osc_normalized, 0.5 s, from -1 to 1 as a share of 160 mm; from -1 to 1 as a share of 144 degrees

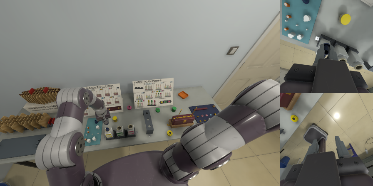R 113 -493 302, 0 -1 -100, -64 -76 0, 53. L 466 145 165, 0 1 -100, 13 -99 -1, 16. Base. Camera 19 -21 913, 67 -16 -73, -24 -97 0

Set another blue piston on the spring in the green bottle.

[-0.003, -0.004, -0.002, 0.000, 0.000, 0.000, -0.12, -0.308, -0.494, 0.037, 0.000, 0.000, 0.000, 0.76, 0.000, 0.000, 0.000]
